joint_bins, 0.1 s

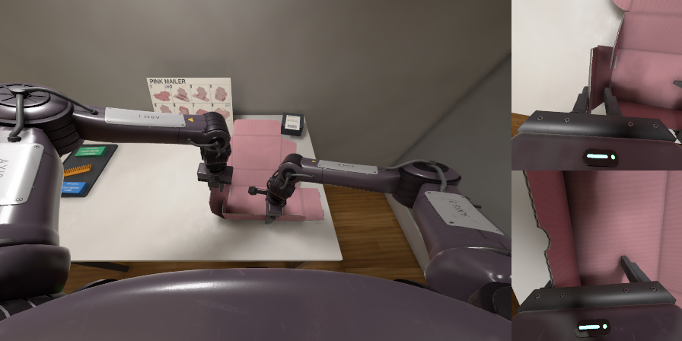R joints 65 30 -96 97 -64 -22 63, 404 -52 15, 3 16 -99, 100 -4 3, 90. L joints 97 27 -116 100 -76 -1 161, 450 149 122, 1 17 -99, -3 -99 -17, 28. Torso joints 767. Base. Head 0 54. Camera 125 -2 688, 58 0 -81, 0 -100 0

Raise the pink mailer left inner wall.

129 128 128 129 127 128 129 209 131 148 127 134 139 133 114 104 126 128 128 128 128 128
